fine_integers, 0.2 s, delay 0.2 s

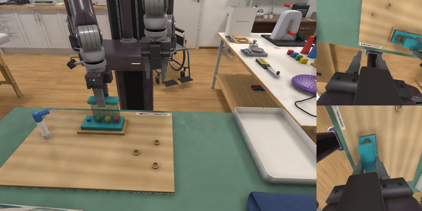R 393 -17 985, -1 0 -100, 100 1 -1, 37. L 349 177 1072, -1 0 -100, 1 -100 0, 45. Base. Camera 932 214 1355, -81 -4 -58, -5 100 0
39278,-1656,98462,-22061,-22273,52,3676,34894,17658,107191,-31388,-126,154,4472,0,0,0

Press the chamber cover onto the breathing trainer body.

39313,-1669,98050,-22066,-22274,71,6269,34881,17651,107171,-31385,-126,154,4472,10,-4,3
